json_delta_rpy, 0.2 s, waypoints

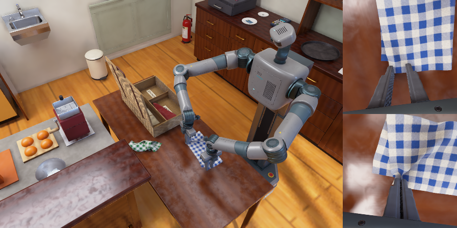R 589 -168 14, 0 0 -100, 11 99 0, 2. L 601 74 14, 0 -1 -100, -99 10 0, 25. Base. Camera 1289 669 1403, -39 -58 -71, -82 57 -1

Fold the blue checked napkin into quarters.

{"right": {"position": {"x": -0.4, "y": -0.9, "z": -3.0}, "rotation": {"roll": -0.2, "pitch": 0.1, "yaw": 0.0}, "grip": 0.02}, "left": {"position": {"x": -2.4, "y": 0.5, "z": -2.0}, "rotation": {"roll": 0.5, "pitch": 0.1, "yaw": 0.0}, "grip": 0.16}, "base": {"forward": 0.1, "left": -0.1, "turn_left": 0.0}}
